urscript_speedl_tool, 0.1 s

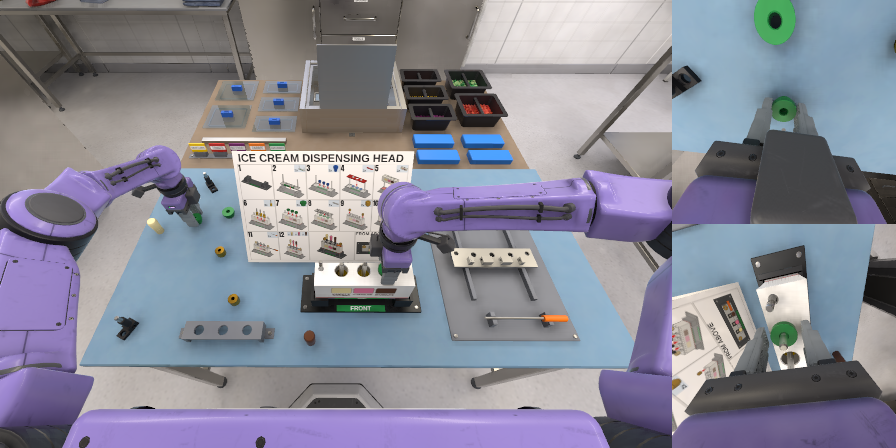R 112 564 277, 0 100 0, -2 0 -100, 47. L -423 673 498, 0 100 0, 0 0 -100, 34. Base. Head 0 55. Camera 693, 0 82 58, 100 0 0

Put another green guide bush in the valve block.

speedl(in_tool([-0.001, 0.001, -0.134, 0.00, 0.00, 0.00]), a=5) # right
rq_move(128) # right
speedl(in_tool([0.009, 0.009, -0.120, 0.00, 0.00, 0.00]), a=5) # left
rq_move(253) # left
set_base([0.000, 0.000, 0.00])
set_head([0.00, 0.00])
